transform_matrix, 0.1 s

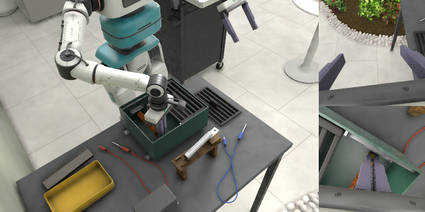R 528 -282 840, 0 0 -100, 26 -96 0, 5. L 482 303 991, 67 -2 -74, -3 -100 0, 128. Base. Camera 1049 -707 1718, -53 43 -73, 69 72 -7
right matrix: 0.964 0.264 0.002 0.528 0.264 -0.964 -0.003 -0.282 0.001 0.003 -1.000 0.840; gripper: 0.005
left matrix: 0.744 -0.030 0.667 0.482 -0.022 -1.000 -0.021 0.303 0.667 0.001 -0.745 0.991; gripper: 0.128
base: 0.000 0.000 0.000

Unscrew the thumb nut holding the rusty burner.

right matrix: 0.768 0.640 0.003 0.528 0.640 -0.768 -0.002 -0.283 0.001 0.003 -1.000 0.839; gripper: 0.007
left matrix: 0.745 -0.030 0.667 0.482 -0.022 -1.000 -0.021 0.303 0.667 0.001 -0.745 0.991
